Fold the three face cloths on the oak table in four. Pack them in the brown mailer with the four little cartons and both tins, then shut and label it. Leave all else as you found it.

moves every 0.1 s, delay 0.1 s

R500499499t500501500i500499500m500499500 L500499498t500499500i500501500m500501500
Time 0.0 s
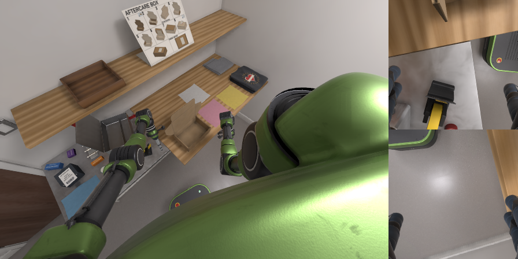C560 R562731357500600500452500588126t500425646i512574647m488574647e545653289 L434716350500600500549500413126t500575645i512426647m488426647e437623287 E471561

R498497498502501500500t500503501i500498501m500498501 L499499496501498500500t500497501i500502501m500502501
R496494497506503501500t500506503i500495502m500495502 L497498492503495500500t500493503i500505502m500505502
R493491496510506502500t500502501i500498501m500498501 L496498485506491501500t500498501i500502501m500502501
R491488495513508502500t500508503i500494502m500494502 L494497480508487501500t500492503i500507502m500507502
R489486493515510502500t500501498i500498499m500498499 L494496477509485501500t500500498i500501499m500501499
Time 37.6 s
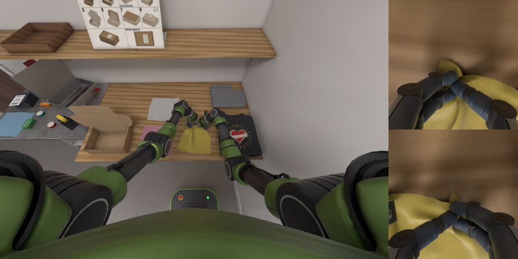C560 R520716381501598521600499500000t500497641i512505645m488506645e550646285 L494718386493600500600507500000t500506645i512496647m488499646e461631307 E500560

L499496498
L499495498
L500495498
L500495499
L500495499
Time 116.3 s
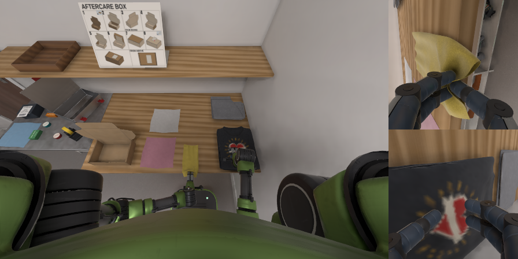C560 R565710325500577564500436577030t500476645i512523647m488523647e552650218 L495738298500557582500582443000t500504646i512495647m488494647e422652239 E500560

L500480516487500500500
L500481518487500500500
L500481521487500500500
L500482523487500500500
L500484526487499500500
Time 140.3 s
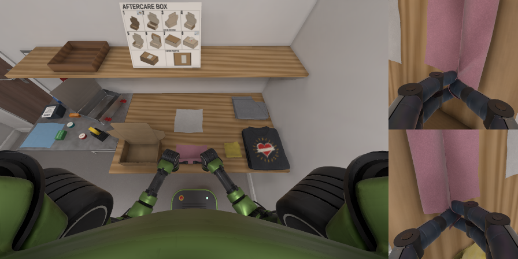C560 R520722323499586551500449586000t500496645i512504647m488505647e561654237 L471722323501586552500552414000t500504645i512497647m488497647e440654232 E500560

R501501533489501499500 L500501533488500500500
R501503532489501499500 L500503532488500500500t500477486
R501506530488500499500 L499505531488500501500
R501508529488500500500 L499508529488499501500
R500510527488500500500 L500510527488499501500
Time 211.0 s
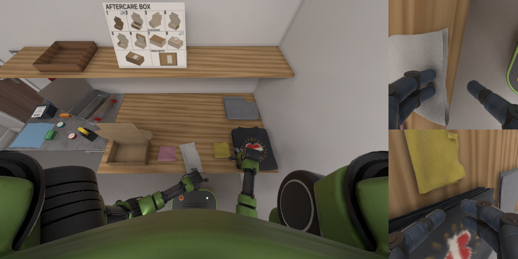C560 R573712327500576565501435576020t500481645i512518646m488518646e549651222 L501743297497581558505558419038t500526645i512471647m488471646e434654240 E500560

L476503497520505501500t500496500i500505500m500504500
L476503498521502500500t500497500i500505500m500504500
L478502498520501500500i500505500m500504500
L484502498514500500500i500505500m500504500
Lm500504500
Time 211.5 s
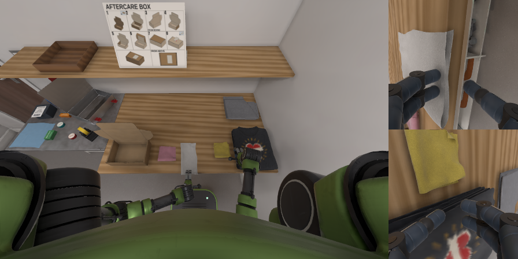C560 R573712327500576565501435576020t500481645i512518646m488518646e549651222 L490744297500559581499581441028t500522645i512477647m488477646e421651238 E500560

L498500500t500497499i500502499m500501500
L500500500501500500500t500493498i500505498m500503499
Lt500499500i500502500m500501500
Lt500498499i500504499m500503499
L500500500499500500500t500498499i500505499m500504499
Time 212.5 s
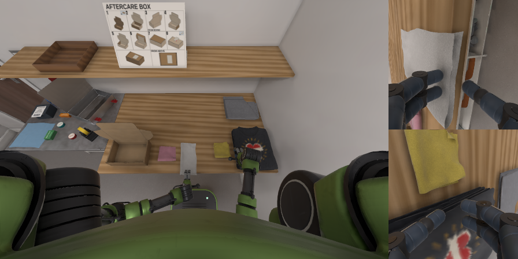C560 R573712327500576565501435576020t500481645i512518646m488518646e549651222 L490743298500563577500577437026t500522645i512478647m488478646e421651237 E500560

L501502503489500500500t500499500i500501500
L500502499498500500500t500495499i500504499m500502500
L500503496507500500500t500498500i500503500
L499504494514500500500t500497499i500504499m500503499
L499504494516500500500t500501500i500502500m500503500
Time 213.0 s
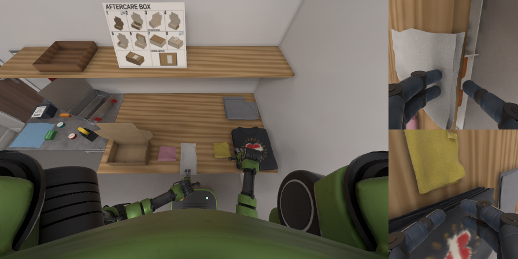C560 R573712327500576565501435576020t500481645i512518646m488518646e549651222 L490744298500565576500576435026t500521645i512477647m488477647e422651236 E500560

L499502495512500500500t500497499i500504499m500504499
Lt500493498i500507498m500506498
Lt500491497i500509497m500508497
Lt500503501i500501500m500501500
Lm500500501
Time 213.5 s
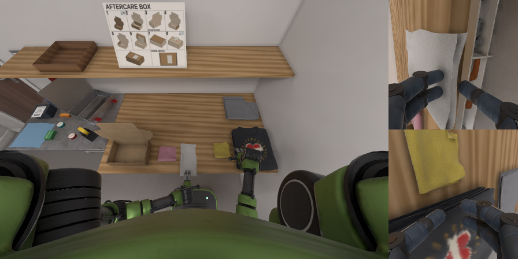C560 R573712327500576565501435576020t500481645i512518646m488518646e549651222 L490744297500557582500582443016t500514643i512480646m488480645e421651239 E500560

hold
Lm500500501
Lm500501501
Li500501500
Li500502500m500502500
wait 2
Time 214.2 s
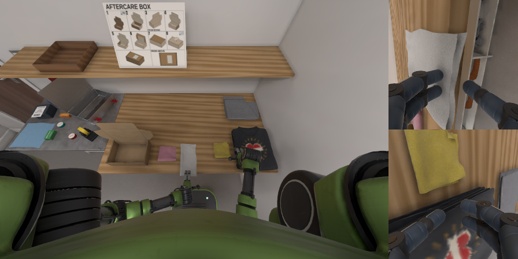C560 R573712327500576565501435576020t500481645i512518646m488518646e549651222 L490744297500557582500582443025t500521645i512479647m488479647e421651239 E500560

Li500502500m500503499
hold
hold
Li500503500m500503499
hold
hold
Lm500503499
Li500503499
Lm500503499
hold
Lm500503499
hold
hold
hold
Li500503499m500504499
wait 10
Li500504499
hold
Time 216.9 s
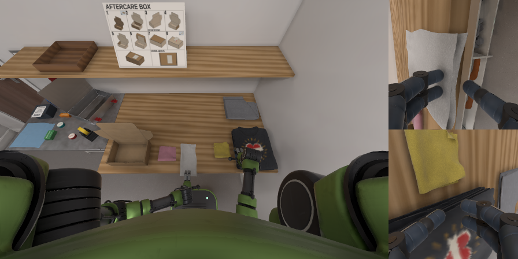C560 R573712327500576565501435576020t500481645i512518646m488518646e549651222 L490744297500557582500582443024t500521645i512480647m488480646e421651239 E500560

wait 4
Lm500504500
hold
hold
Lm500504499
hold
hold
hold
L500499500496500500500t500496500i500507499m500503499
L500496500494500500500i500505500m500501500
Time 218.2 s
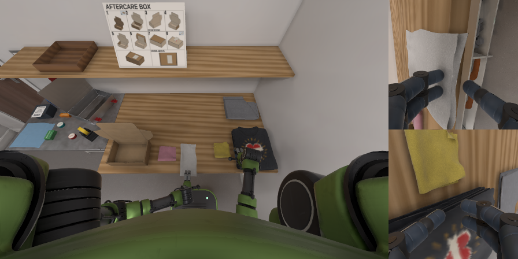C560 R573712327500576565501435576020t500481645i512518646m488518646e549651222 L490744297500558582500582442023t500521645i512480647m488480647e421651238 E500560

L500496499500500500500t500496500i500505500
L500497497508500500500t500496500i500506500
L500498495514500500500t500496500i500506500
L500498495515500499500t500496501i500506500
L500498496512500499500t500496501i500506500
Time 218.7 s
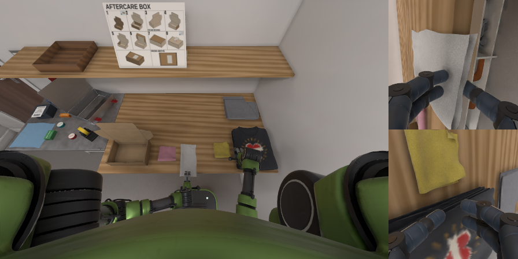C560 R573712327500576565501435576020t500481645i512518646m488518646e549651222 L490742296500549587500587451013t500514645i512488647m488481647e420651241 E500560

L501497498509500499500t500495500i500506500
Lt500494500i500506500
Lt500494500i500506500
Lt500494500i500506500
Lt500494500i500507499
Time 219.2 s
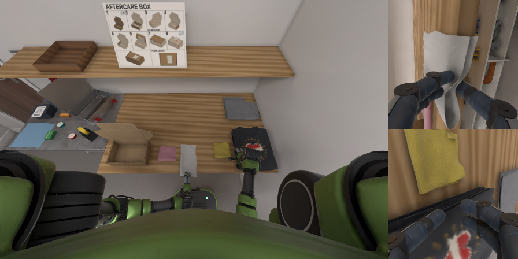C560 R573712327500576565501435576020t500481645i512518646m488518646e549651222 L490741296500542591501591458003t500507646i512494648m488481647e420651243 E500560

Lt500494497i500506497m500504499
L499500499t500485492i500514493m500512496
Lt500477486i500521489m500519493
Lt500476485i500524488m500518493
hold
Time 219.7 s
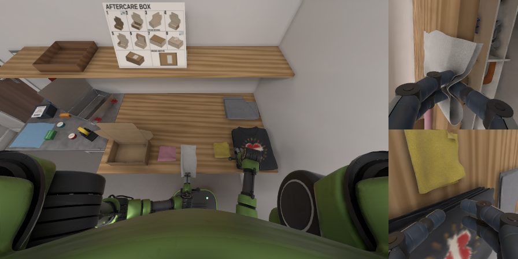C560 R573712327500576565501435576020t500481645i512518646m488518646e549651222 L490741296500542591501591458000t500503645i512494648m488491644e420651243 E500560

hold
hold
hold
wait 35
L500499500
L500493503496500501500
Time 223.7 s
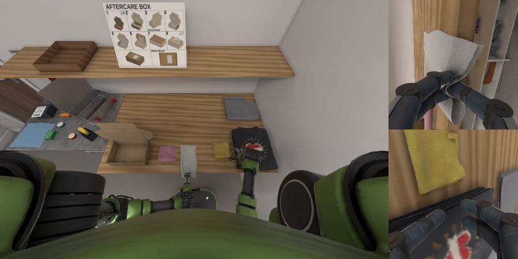C560 R573712327500576565501435576020t500481645i512518646m488518646e549651222 L490741296500542591501591458000t500503644i512494648m488491644e420651243 E500560

L500487505492500501500
L500482509488500500500
L500481511487500499500
L499481514487500500500
L500482516488500500500
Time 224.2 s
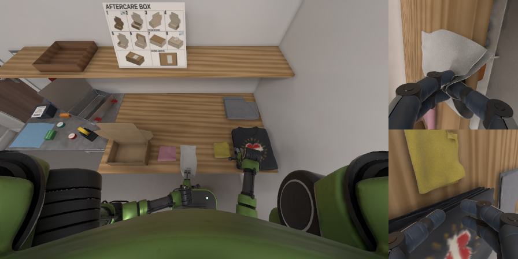C560 R573712327500576565501435576020t500481645i512518646m488518646e549651222 L490735299500556583500583444000t500503644i512494648m488491644e418650236 E500560

L500483518488500500500
L500483520488500500500
L500484522488500500500
L501486524488500500500
L500488525488500500500
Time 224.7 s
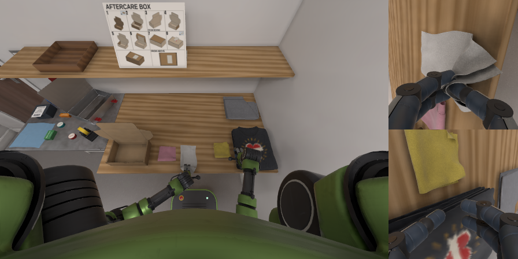C560 R573712327500576565501435576020t500481645i512518646m488518646e549651222 L489728308500571570500570429000t500502644i512494648m488491644e425651230 E500560

L500489527488500500500
L499492527488500500500
L500494528488500501500
L500496528487500501500
L500497528487500501500
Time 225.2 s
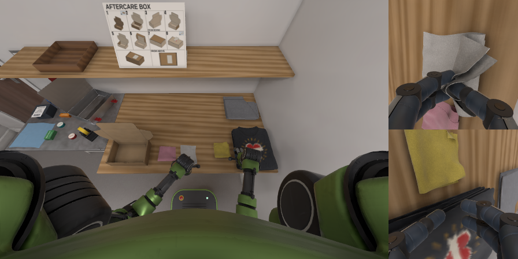C560 R573712327500576565501435576020t500481645i512518646m488518646e549651222 L489725320500583556499556417000t500502644i512494648m488491644e437654236 E500560

L499499528487499500500
L499501527488499500500
L499503526488500500500t500479487
L499504525487500500500
L500506524487500500500
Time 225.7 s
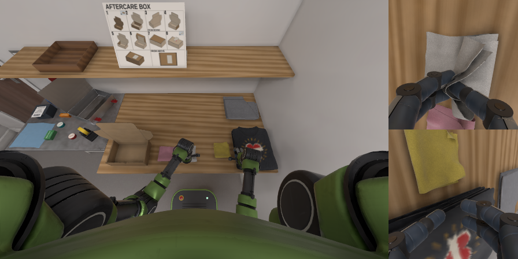C560 R573712327500576565501435576020t500481645i512518646m488518646e549651222 L489726331501592539500539408000t500502644i512494648m488491644e448655251 E500560

L500508522487500500500
L499510520488500500500
L499511518488500501500
L499512516488500501500
L500513514487500500500
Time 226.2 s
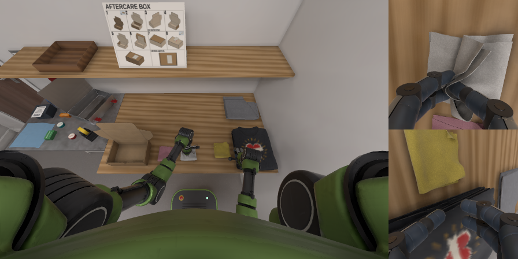C560 R573712326500576565501435576020t500481645i512518646m488518646e549651221 L489731340500598521499521402000t500502644i512494648m488491644e456652269 E500560

L500514512487500500500
L500514509488500500500
L499509505492500500500
L499504502
hold
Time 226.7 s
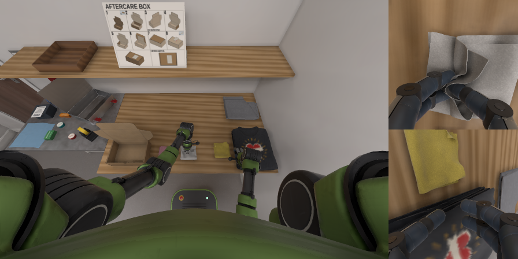C560 R573713326500576564501436576020t500481645i512518646m488518646e549651221 L489736343500600505499505400000t500502644i512494648m488491644e460646283 E500560

hold
hold
L500500499
hold
hold
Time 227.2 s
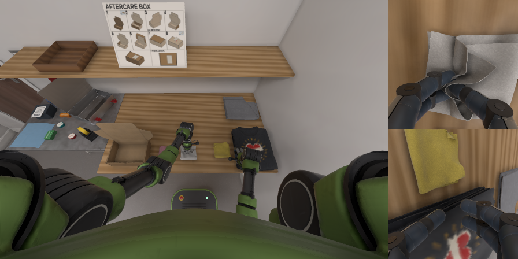C560 R573712326500576565501435576020t500481645i512518646m488518646e549651221 L489736343500600505499505400000t500502644i512494648m488491644e460646284 E500560

hold
hold
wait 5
L499499501t500480488i500522488m500510496
L499498504t500489493i500514492m500507498
L499498507501500500500t500505500i500499497m500499502
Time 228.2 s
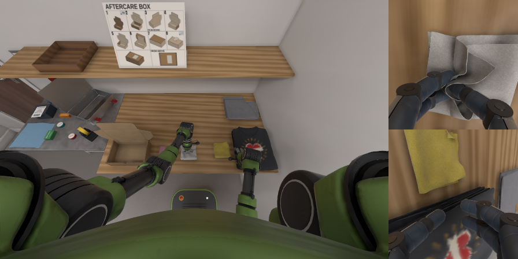C560 R573712326500576565501435576020t500481645i512518646m488518646e549651221 L489736344500600505499505400000t500502644i512494648m488491644e460646284 E500560

L500498510502500500500t500509501i500496498m500499502
L500498513503500500500t500517502i500489498m500492502
L500497514504500500500t500517502i500488499
L500497510504500500500t500509501i500492500m500494501
Lt500502500i500498501
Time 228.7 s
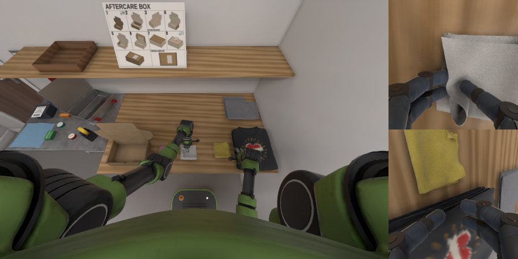C560 R573712326500576565501435576020t500481645i512518646m488518646e549651221 L489736349500600509499509400017t500519646i512484646m488484646e461644287 E500560

L499499500t500498500
hold
hold
hold
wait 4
R499497499 L499497498
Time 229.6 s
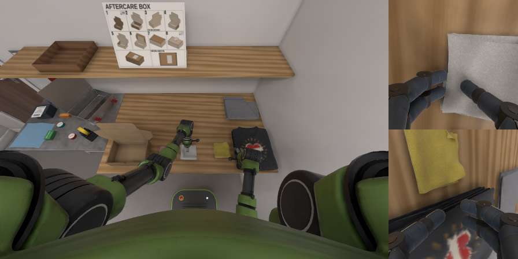C560 R573712326500576565501435576020t500481645i512518646m488518646e549651221 L489735350500599511499511401017t500518646i512484647m488483647e461644287 E500560

R499491499e501491501 L499490498e500491500
R499482499e501482501 L499482499e500481501
R500475499e501475501 L500475500e501474502
R500474499e501474501 L500474499e501473502
R500479499e501479501 L500479499e500477502
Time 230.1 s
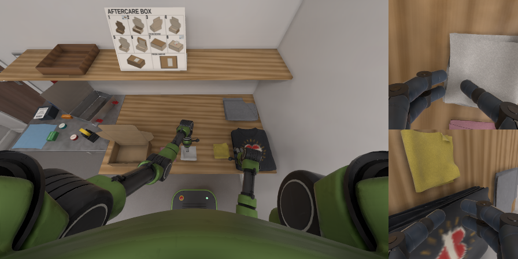C560 R573712326500576565501435576020t500481645i512518646m488518646e549651221 L489735349500599511499511401017t500518646i512484647m488483647e461645286 E500560

R499487499 L500487499e500486502
R499495499
hold
L499499499
hold
hold
